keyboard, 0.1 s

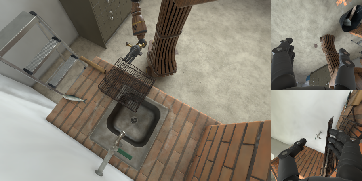R -50 777 520, -47 -34 -82, -40 90 -15, 63, tips 0 -40 145, 23 43 146, 0 41 146, -23 39 147. L 859 403 616, 0 100 0, -97 0 -25, 126, tips 0 76 145, 23 -74 147, 0 -74 147, -23 -74 147. Camera 874, 0 95 32, 100 0 0

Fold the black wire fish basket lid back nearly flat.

R> a1 f1 s3 i1 e3 l1 x3 thumb 0 1 0 ring 0 2 0
